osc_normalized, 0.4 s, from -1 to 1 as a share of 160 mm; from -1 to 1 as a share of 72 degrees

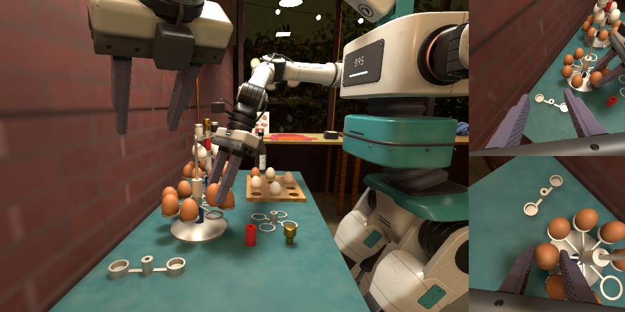R 535 135 122, 35 23 -91, 55 -83 0, 43. L 608 347 316, 38 -60 -71, -84 -54 0, 59. Base. Camera 483 698 339, 1 -98 -21, -100 0 -1

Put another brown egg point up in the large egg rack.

[0.007, 0.008, -0.070, -0.001, 0.002, -0.015, 0.37, 0.000, 0.000, 0.000, 0.000, 0.000, 0.000, 0.07, 0.000, 0.000, 0.000]
